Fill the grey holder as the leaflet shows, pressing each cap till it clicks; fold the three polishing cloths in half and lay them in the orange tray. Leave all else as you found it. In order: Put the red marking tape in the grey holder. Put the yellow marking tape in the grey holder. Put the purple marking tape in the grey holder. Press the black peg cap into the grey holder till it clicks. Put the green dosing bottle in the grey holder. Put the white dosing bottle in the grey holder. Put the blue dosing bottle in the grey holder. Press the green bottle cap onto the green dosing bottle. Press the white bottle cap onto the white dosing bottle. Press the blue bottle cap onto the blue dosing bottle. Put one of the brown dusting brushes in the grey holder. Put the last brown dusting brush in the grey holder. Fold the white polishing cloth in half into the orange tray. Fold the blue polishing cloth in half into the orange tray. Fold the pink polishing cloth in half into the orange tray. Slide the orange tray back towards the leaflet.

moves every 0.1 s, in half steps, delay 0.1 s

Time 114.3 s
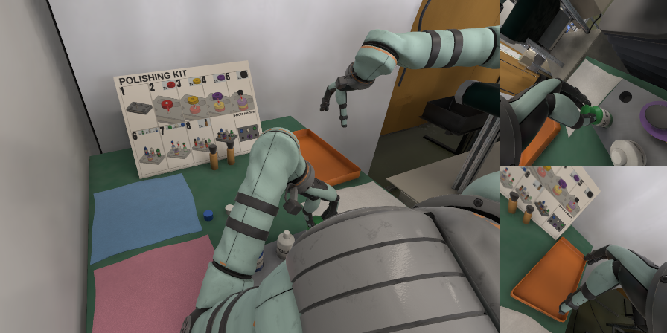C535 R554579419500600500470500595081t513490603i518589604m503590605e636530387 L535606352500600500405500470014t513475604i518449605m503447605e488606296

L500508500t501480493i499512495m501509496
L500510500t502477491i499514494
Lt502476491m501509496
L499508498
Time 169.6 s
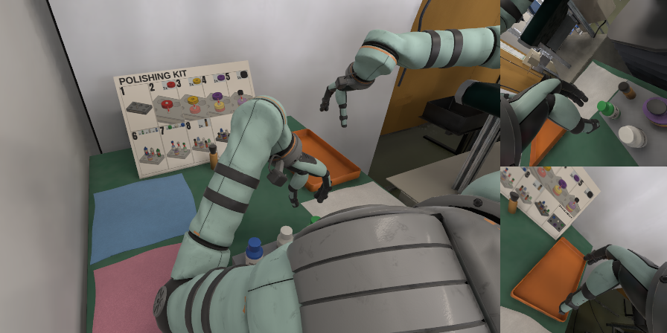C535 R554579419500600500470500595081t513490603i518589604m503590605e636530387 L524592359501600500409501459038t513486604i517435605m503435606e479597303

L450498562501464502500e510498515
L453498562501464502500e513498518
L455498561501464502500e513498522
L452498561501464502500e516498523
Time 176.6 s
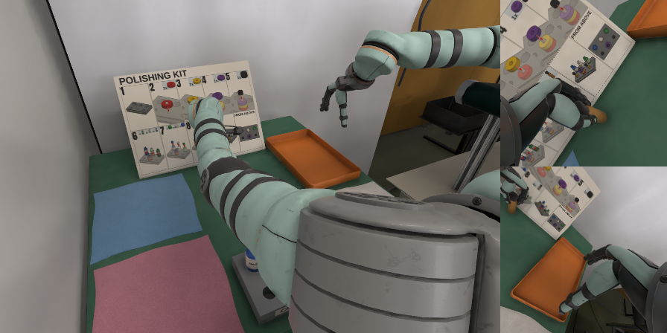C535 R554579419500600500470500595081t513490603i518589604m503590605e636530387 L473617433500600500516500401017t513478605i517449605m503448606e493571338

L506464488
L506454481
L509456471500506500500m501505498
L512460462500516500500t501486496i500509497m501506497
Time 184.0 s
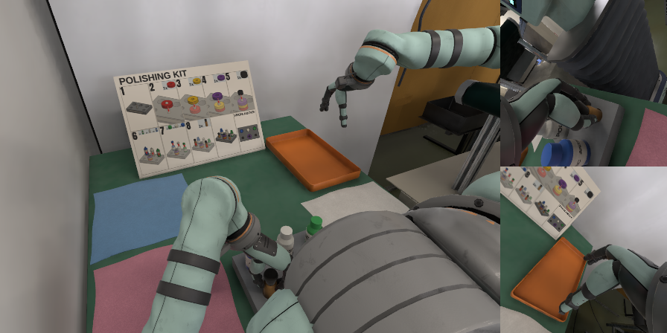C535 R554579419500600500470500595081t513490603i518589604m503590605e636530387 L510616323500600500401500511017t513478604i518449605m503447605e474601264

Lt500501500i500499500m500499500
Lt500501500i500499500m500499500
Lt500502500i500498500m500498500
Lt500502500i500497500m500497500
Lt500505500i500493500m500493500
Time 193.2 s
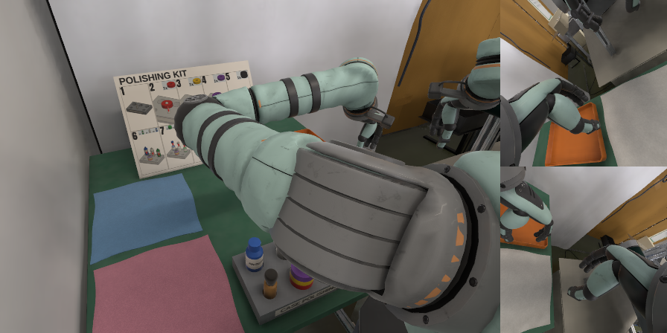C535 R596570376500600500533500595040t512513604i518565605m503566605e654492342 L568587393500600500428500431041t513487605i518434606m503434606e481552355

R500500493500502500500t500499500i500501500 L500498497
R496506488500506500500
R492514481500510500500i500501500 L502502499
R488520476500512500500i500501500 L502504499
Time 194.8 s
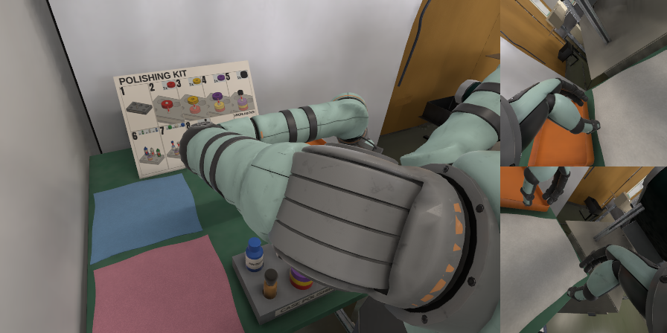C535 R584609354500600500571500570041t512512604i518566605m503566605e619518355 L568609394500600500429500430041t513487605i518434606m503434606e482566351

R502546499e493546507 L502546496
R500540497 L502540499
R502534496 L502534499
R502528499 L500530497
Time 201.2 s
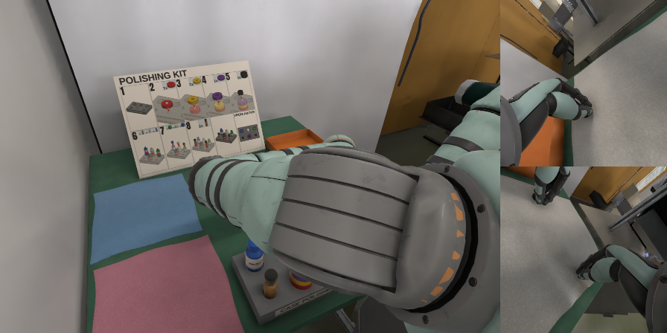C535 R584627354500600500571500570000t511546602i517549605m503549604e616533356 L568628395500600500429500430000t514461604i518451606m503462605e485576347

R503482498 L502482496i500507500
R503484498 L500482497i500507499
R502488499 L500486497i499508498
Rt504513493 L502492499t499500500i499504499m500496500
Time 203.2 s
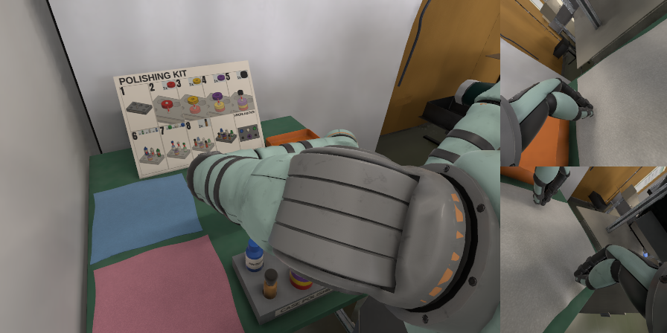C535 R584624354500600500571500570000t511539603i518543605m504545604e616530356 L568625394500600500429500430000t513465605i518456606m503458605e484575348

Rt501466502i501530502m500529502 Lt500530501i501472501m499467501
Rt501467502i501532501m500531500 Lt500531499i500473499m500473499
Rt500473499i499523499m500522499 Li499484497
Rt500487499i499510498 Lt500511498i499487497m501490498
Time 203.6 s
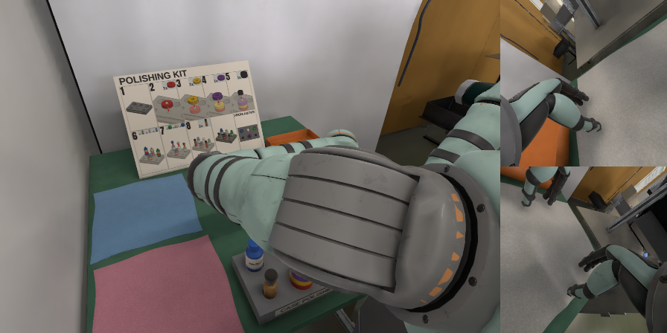C535 R584624354500600500571500570060t512504605i519577606m504577606e616530356 L568625394500600500429500430058t513497605i518426607m503426606e484575348

Li500494498
hold
Lm500499500
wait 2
R502500499 L500500497
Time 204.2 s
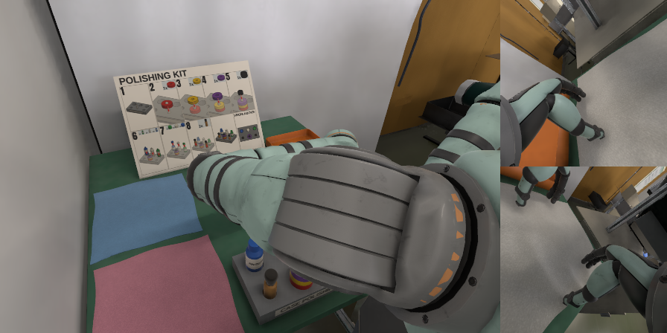C535 R584624354500600500571500570066t512500604i518578605m504578605e616530356 L568625394500600500429500430066t513500604i518422605m503421605e484575348

R502504499 L500502497
R502508499 L503508498
R502512499 L503512498
R502512499 L500512497499500498500
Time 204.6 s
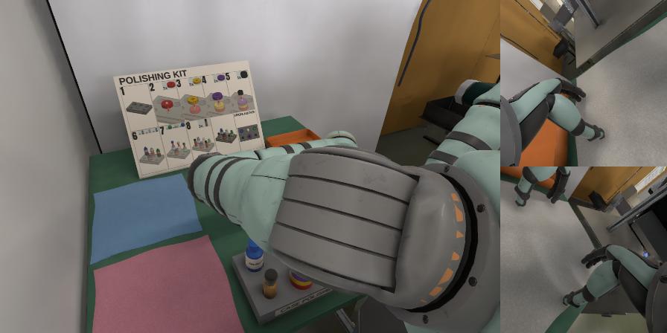C535 R584626355500600500571500570066t512500604i518578605m504578605e616532356 L568626394500600500429500430066t513500604i518422605m503421605e485576348

R500510497 L500508497
R500506497 L500504497
R503504498 L500504497
hold
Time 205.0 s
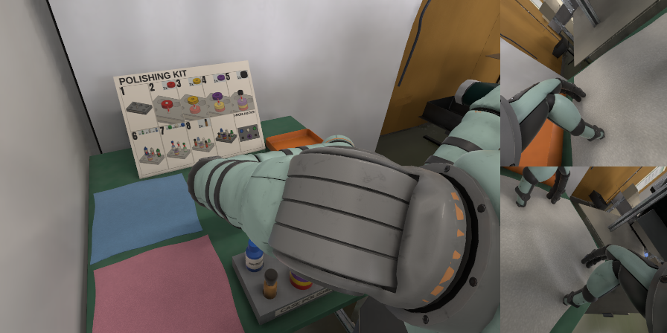C535 R584628355500600500571500570066t512500604i518578605m504579605e615533356 L568628394501600500429501430066t513500604i518422605m503421605e485577347

R502504499
hold
L502502499
Rt500503500i499497500m500496501 Lt500497500i500503500m500504501
Rt500508500i500492500m500491501 Lt500491500i500509500m500509501
Rt500512500i500488500m500487501 Lt500487500i500512500m500513501
Rt500508500i500494500m500494500 Li500505500m500506500
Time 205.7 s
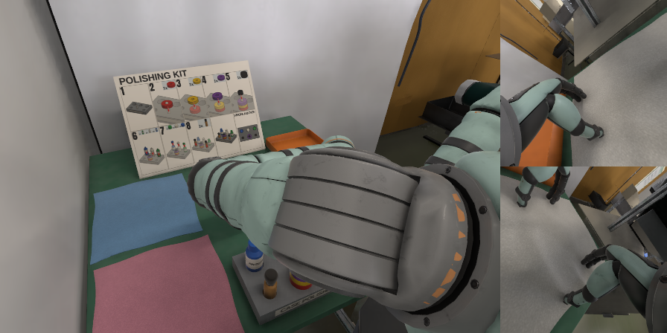C535 R584628355501600500571499570058t512505604i518572605m504577605e615533356 L568628394501600500429501430055t512494604i518430605m503423605e485577347

Rt501508500i500496500 Lt500495500i500505500m500499500
Rt501516499i500492500m500492500 Lt500496500
Rt502522497i499487498m500489499 Lt501493500i500505500m501503500
Rt502521497i499486498m500490499 Lt501486499i500509499m501508500
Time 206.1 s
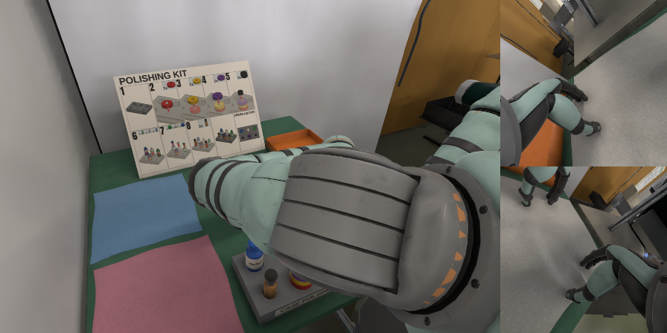C535 R584628355500600500571500570036t513520604i518566605m504570605e616533356 L568628394501600500429501430048t513489604i518435605m503422605e485577347

R502504499500500500500t501517496i500485498m500489499 Lt502479496i499513497m501511499
Rt500508499m500492500 Li499512497m500511499
Rt500500501i500490499 Lt501483496i500509498m500511499
Rt499496502i500492500 Lt500496500i500503501m500509500
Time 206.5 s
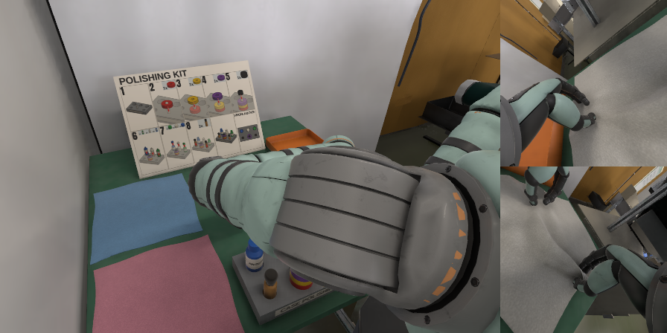C535 R584628355501600501572499570019t514530602i518562605m504562604e615533356 L569628395501600500428501430019t514470601i517448603m504428604e485577347

Rt499495502i500493500m500498501 Lt499503501i500499501
Rt499495501i500494500 Lt499519504i500485503m500506501
R498504494 Lt499517503m500506501
Rt500497501m500498500 Lm500507501
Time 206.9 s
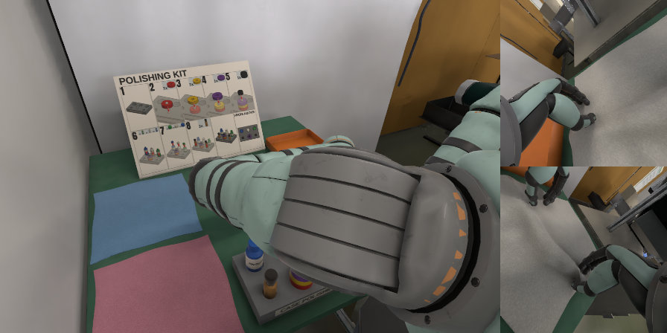C535 R584628355501600501572499570025t513525603i518563606m504561605e615533356 L569628394501600500428501430034t513481604i517438605m504430605e485577347

Lt500507500m500508500
Rt500497501m500499500 Lt500505500m500509500
Rt500499500m500498500 Lt500505500i500499499
Rt501505499i499490498m500496499 L498500497t500507500i500494499m500502499
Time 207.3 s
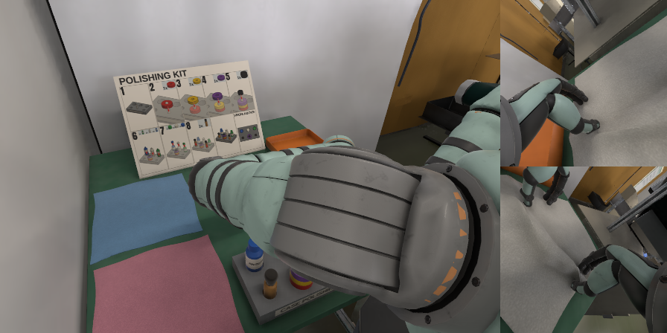C535 R584628355501600501572499570025t513524604i518562606m504560605e615533356 L569628395501600500428501430044t513489604i517434605m503431606e485577347

Rt501512496i499485497m500494498 L498494497t500511500i500488500m500495500
Rt502516495i499482496m500493498 L498482497t500510500i500489500m500492500
Rm500495499 L500472497m500490500
Rt501508497i500485496m500496499 L500472497
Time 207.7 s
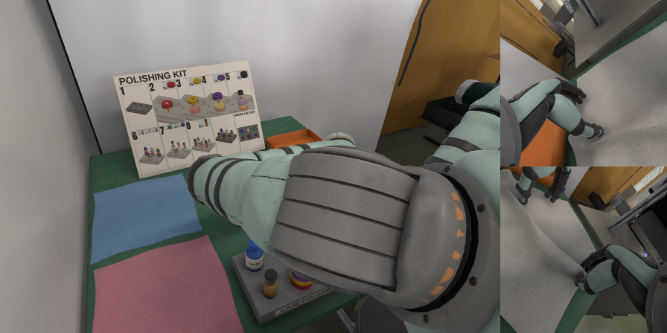C535 R584628355501600501571499570003t514537600i517552604m504554604e615533356 L568625394501600500429500430062t513499605i517423605m503425606e484575348

Ri500490497m500496499 L500480497
Rt500505498m500496499 L503488498
Ri500490497 L502494499
Rt500506498m500497500
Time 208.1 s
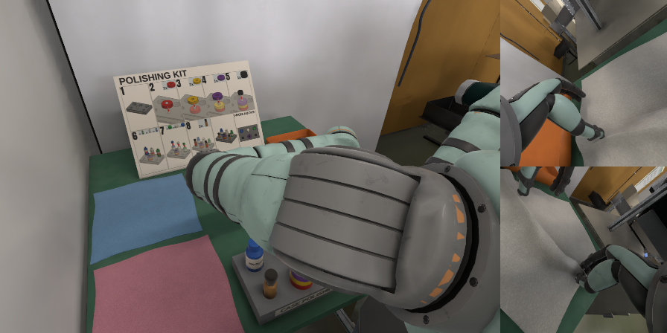C535 R584628355501600501571499570000t515538600i518550604m504551603e615533356 L568623394501600499429500430066t513500604i517422605m503422606e484574348

Ri499489497
Rt500507498m500497500
Ri499489496
Rt500508497i500488496m500497499
Rt500509497m500496499
hold
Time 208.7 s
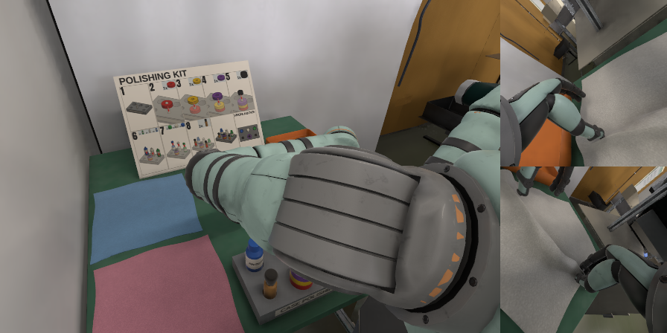C535 R584628355501600501571499570000t514538601i518550605m504549604e615533356 L568623394501600499429500430066t513500604i517422605m503422606e484574348

Ri499487495
Rt500510496m500496499
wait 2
R500502497i499486495 Lt500502500i500498500m500498500
R500500497 L502498496t500505500i500495500m500495500
R500494497 L501498494i500495500
R500488497500502500500t501511495 L503500493
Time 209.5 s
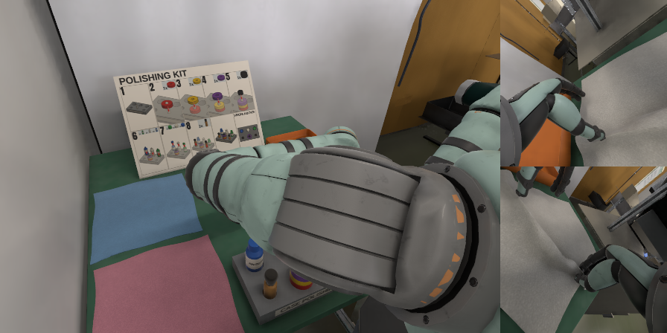C535 R584628355500600500571499570000t514537602i518549605m503548604e615533356 L568623394501600499429500430074t513504604i518417605m503418606e484574348

R502484499501504502500m500496498 L501500492
R502480499 L503500490
R503480498500502500500 L503500490
R503482498 L501502492
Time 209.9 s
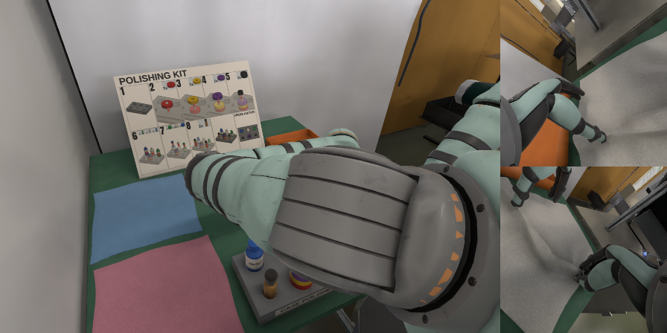C535 R584624355500600501573500569000t514537602i518550605m503548604e616530356 L568623392501600499429500430076t513505604i518416605m503417606e484574348

R502486499500502500500e510498503 L500500493
R502488499 L501500494
R500492497
R500494497
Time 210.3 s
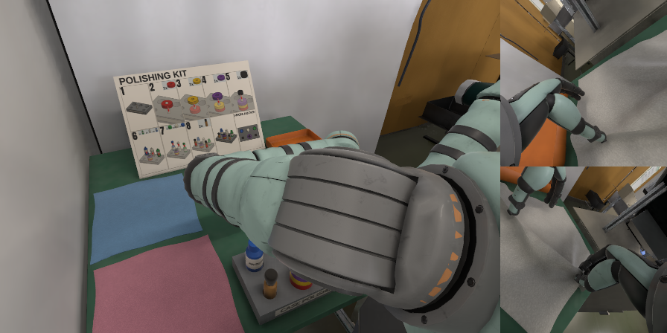C535 R584622355500600501573500568000t514537602i518550605m503548604e617529356 L568624392501600499429500430076t513505604i518416605m503417606e483575347

R502496499500502500500
hold
R503498498500500500500
hold
hold
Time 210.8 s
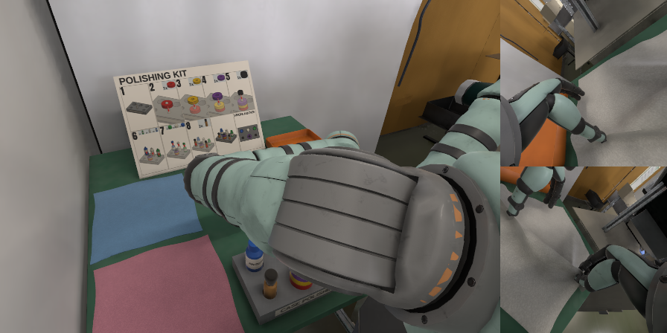C535 R584622355500600500574500567000t514537602i518550605m503548604e617529356 L568624392501600499429500430076t513505604i518416605m503417606e483575347

R500496497 L502504496
L502510496
L500512497
R502498499 L500512497
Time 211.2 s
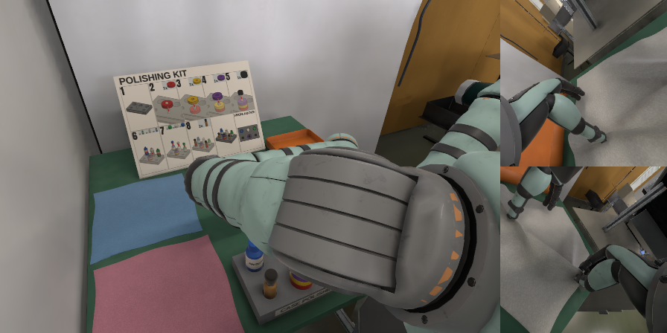C535 R584622355500600500574500567000t514537602i518550605m503548604e617529356 L568627391501600499429500430076t513506604i518416605m503417606e484576347

L502510499
L502508499
hold
L500504497
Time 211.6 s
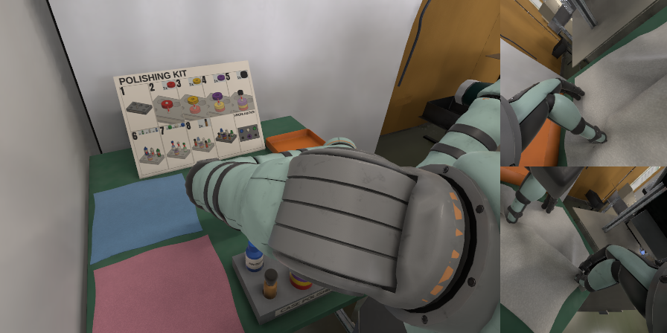C535 R584622355500600500574500567000t514537602i518550605m503548604e617529356 L568628392501600500429500430076t513505604i518416605m503417605e484577346

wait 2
Lt499499500
hold
Lm500499500
hold
Lt499496500i500503500m500503500
Lt500490500i500509500m500509500
Lt500486500i500512500m500513500
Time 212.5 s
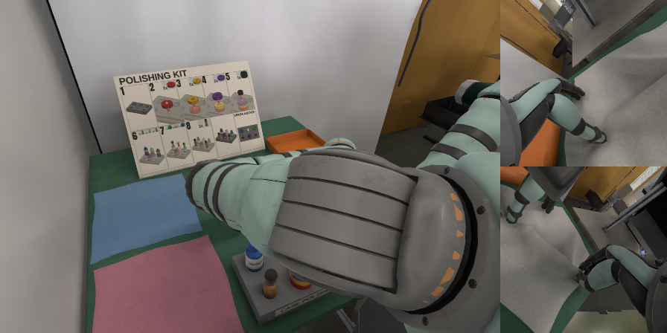C535 R584622355500600500574500567000t514537602i518550605m503548604e617529356 L569628392501600500429501430068t513501604i517423605m503418605e484577346

Lt500487500i500512500
Lt500497500i500501500m500502500
Lt500489500i500505500m500505500
Lt501481499i500511499m500508500
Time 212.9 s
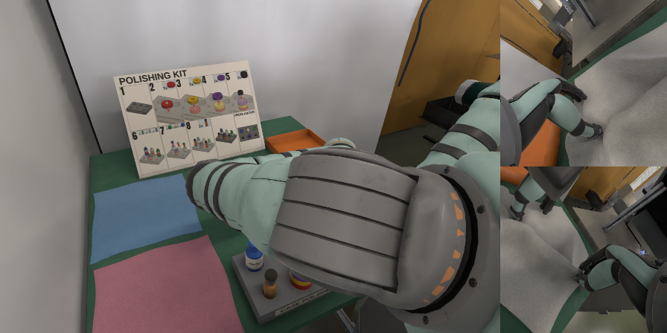C535 R584622355500600500574500567000t514537602i518550605m503548604e617529356 L568628392501600500428501430055t513494604i517429605m503423605e484577346

Lt501476498i500515499m500510500
Lt501478497i500513499m500509500
Lt502480496i500510498m500510499
Lt501490498i500506499m500511500
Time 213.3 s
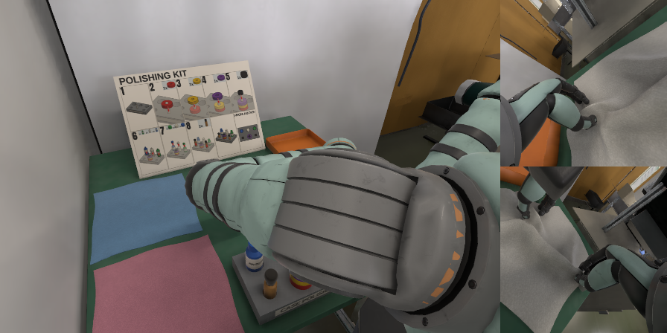C535 R584622355500600500574500567000t514537602i518550605m503548604e617529356 L569628392501600500428501430019t514470602i517446604m503430604e484577346

Lt500499500i500502500m500509500
Lt499505502i500499501
Lt499506502i500498501
Lt499506502i500498501
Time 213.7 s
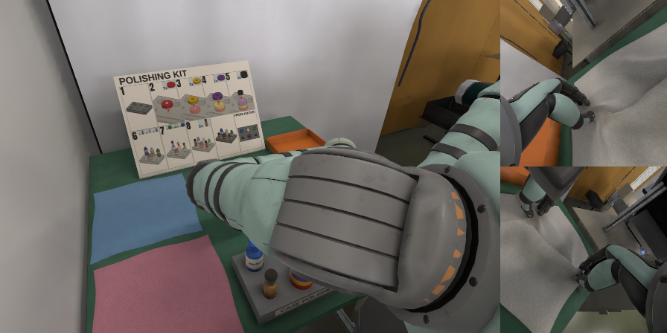C535 R584622355500600500574500567000t514537602i518550605m503548604e617529356 L569628392501600500428501430021t513472603i517446604m503432605e484577346

hold
Lt500503500i500498500m500506500
Li500499500
Lt500497499i500503499m500508499
Lt501489497i500508498m500510499
Lt501484495i500511497m501512498
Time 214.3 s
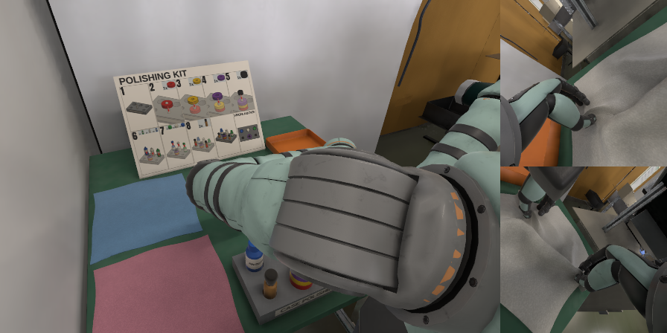C535 R584622355500600500574500567000t514537602i518550605m503548604e617529356 L569628392501600500428501430014t514470602i518449603m503436605e484578346

hold
Lt501492498i500505499m500508499
Lt501494498i500505499m500506499
Lt501493498m500506499
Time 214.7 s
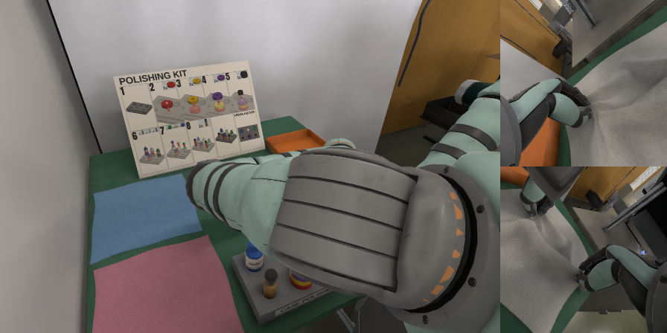C535 R584622355500600500574500567000t514537602i518550605m503548604e617529356 L569628392501600500428501430004t514464601i518452603m504442604e484578346

Lt501492497i499507498m500506499
Lm500506499
Lt501491497i499508498
Li500509497m500503500
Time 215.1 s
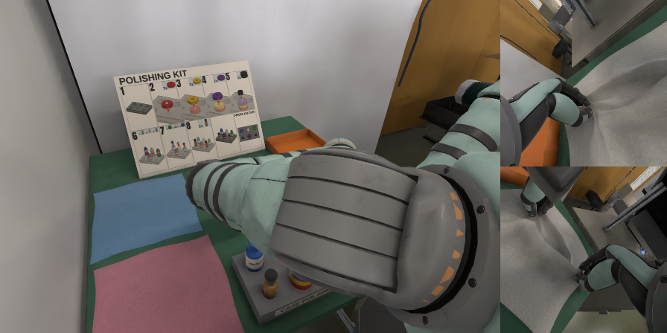C535 R584622355500600500574500567000t514537602i518550605m503548604e617529356 L568628392501600500429500430000t514464601i518452604m504449603e484578346

Lt501490496m500503500
Lt501489496i499510497m500503500
Li499510496
Li499511496m500503499
Lt501488495m500503499
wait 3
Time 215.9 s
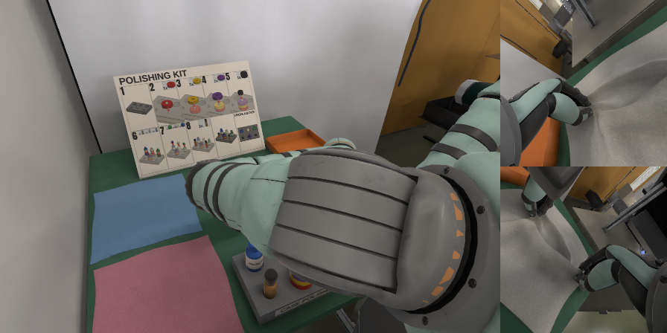C535 R584622355500600500574500567000t514537602i518550605m503548604e617529356 L568628392501600500429500430000t514463602i518452605m503451604e484577346

L500500497m500503499
R502496499 L500498497
R502494499 L502494499i499512496
R502492499 L502488499
R502490496 L500482497t501487495i499512495
R502488496500498500500 L500476497m500503499
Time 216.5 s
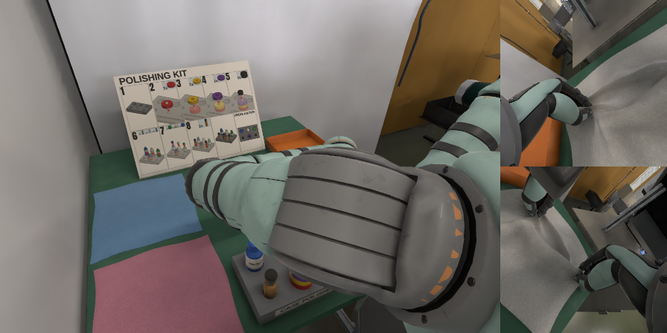C535 R584620355500600500574500568000t514537602i518550605m503548604e617528356 L568626392501600499429500430000t513463602i519453605m503452603e484576347

R502486499 L502472499
R502484499 L503470498t502487494i498513495
R502480499 L502468499
R500476500500498500500 L500464500
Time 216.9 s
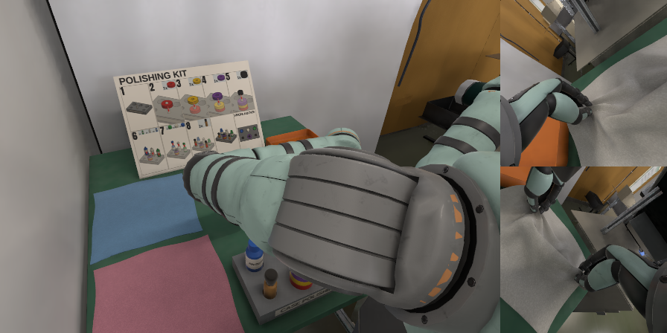C535 R584617355500600500573500568000t514537602i518550605m503548604e618525356 L568620392501600499429500430000t513462602i518452605m503452604e483573348

R498470501 L498460501
R500468503 L500460503m501504499
R500466503 L500458503
R500464503 L498458504i499514494
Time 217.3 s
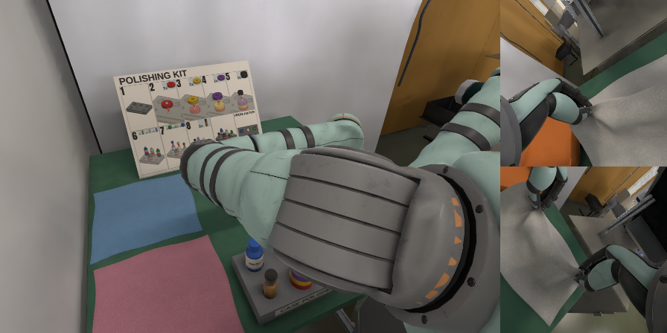C535 R583611356500600500573500569000t514537602i518550605m503548604e619520355 L568612393501600499429500430000t513463602i518453605m504452604e482568350

R500462503500498500500 L499458506t502486494
R498462504 L499460506
R499462506 L498460504
R499462506 L500460503
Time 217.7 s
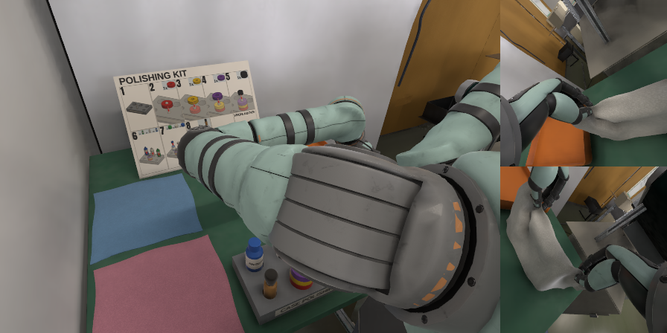C535 R583603357500600500572500569000t514537602i518550605m503548604e621513354 L567604394501600499429500430000t513462602i520453605m504452604e481563352

R500464503 L501462504
R500468503 L498466504
R500470503 L500468503
R500472503 L500472503
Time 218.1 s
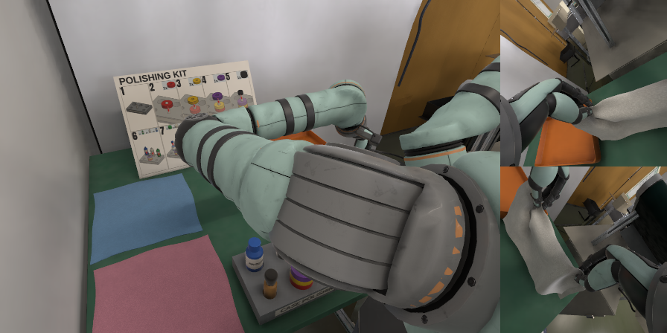C535 R582596358500600500572500569000t514537602i518550605m503548604e623508352 L566596395501600499429500430000t513462602i520453605m504452604e481558353

R500476503500498500500 L500474503
R501478502 L500476500
R500480500 L500478500
R500484500 L501482502
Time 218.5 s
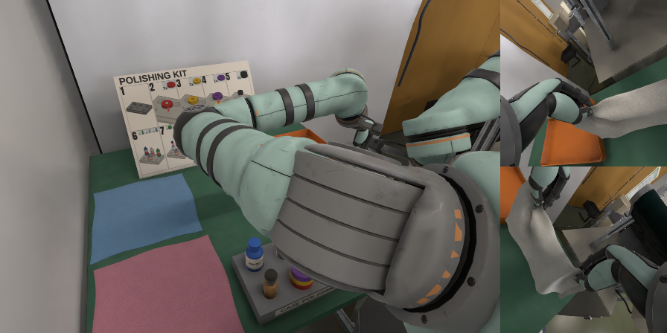C535 R582591359500600500571500570000t514537602i518550605m503548604e624505351 L566591396501600499429500430000t513462602i520453605m504452604e480555354

R500486500 L501486502
R502488499 L502488499
R502492499e507502503 L500490497
R502494499e505506504 L502492499
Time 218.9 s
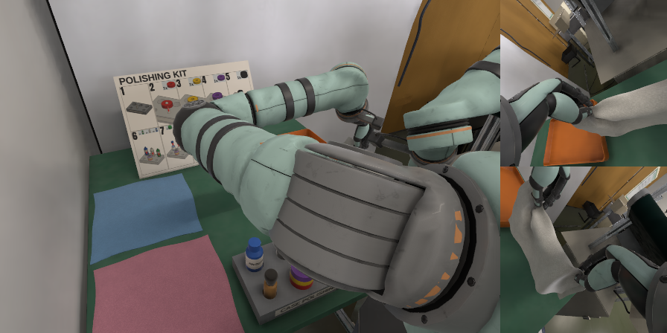C535 R582589359500600500571500570000t514537602i518550605m503548604e625504351 L566589397501600499429500430000t513462602i520453605m504452604e480554354

hold
hold
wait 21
R503496500 L502496499
R502496503501500502500 L501496502503500500500
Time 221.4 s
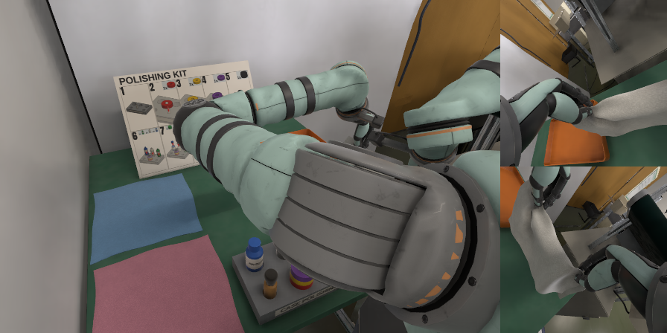C535 R582589360500600500571500570000t514537602i518550605m503548604e625504351 L566589397501600499429500430000t513462602i520453605m504452604e481554354

R500496507 L500496507
R501496512 L499496513503498498500
R500496517 L498496518505498497500
R499496523501500502500 L498496521505498497500
